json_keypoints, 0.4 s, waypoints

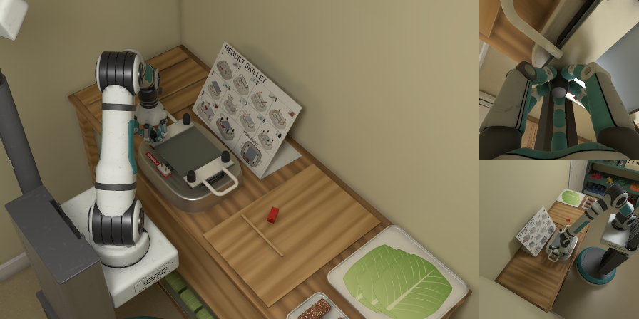R 416 403 121, 0 0 -100, -26 -96 0, 24, tips 0 -20 147, 19 -6 146, 12 16 146, -12 17 146, -19 -6 146. Base. Camera -269 -794 1556, 44 49 -75, 77 -64 4
{"arm": {"points": [416.0, 403.1, 240.7, 421.5, 424.3, 120.7, 409.8, 381.6, 120.7], "thumb": [0.0, -19.6, 146.8], "index": [18.7, -6.2, 146.3], "middle": [11.7, 16.3, 146.3], "ring": [-11.9, 16.9, 146.1], "little": [-19.4, -6.3, 145.8]}, "base": [0.0, 0.0, 0.000]}

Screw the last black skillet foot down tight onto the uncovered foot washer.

{"arm": {"points": [414.4, 403.7, 240.7, 426.6, 424.0, 120.6, 403.2, 382.4, 120.7], "thumb": [0.0, -21.8, 145.8], "index": [20.6, -6.7, 146.0], "middle": [13.3, 18.3, 145.9], "ring": [-13.2, 18.8, 145.5], "little": [-21.1, -6.7, 145.2]}, "base": [0.0, 0.2, 0.000]}
